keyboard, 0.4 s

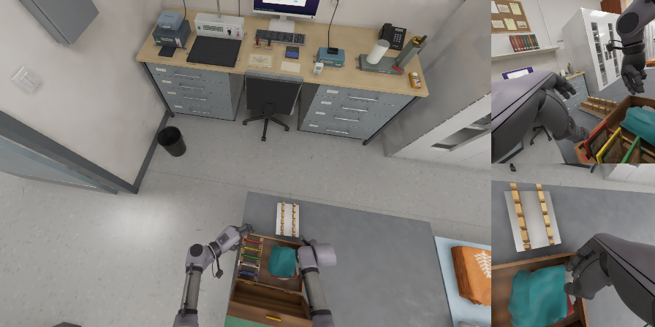R 257 966 -12, -43 85 -30, 70 53 49, 17, tips 11 21 124, 21 56 126, 5 51 124, -12 41 61, -27 39 55. L 2 893 45, 62 78 11, -50 50 -71, 73, tips 15 -3 124, 24 -91 126, 5 -91 126, -11 -40 66, -27 -37 60. Base. Camera 1864, 0 91 41, 100 0 0

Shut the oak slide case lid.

B -10 -11 -7.8
